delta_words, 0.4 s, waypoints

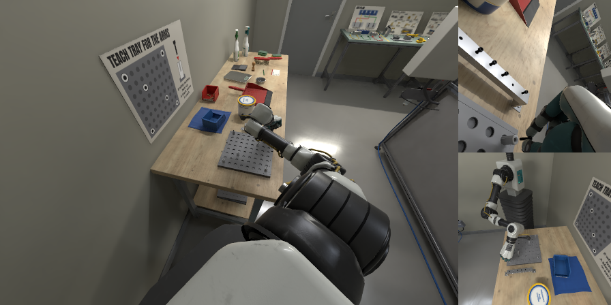R 228 568 606, 33 94 -11, 42 -4 91, 0, tips 15 36 125, 17 55 126, 7 44 69, -10 40 62, -21 40 56. Base. Head -43 50. Camera 1542, 0 77 64, 100 0 0

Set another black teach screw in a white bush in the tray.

R left 1 down 6 tipaway 0t500503500i500495499m500500501r500500500l500500500 B500500501
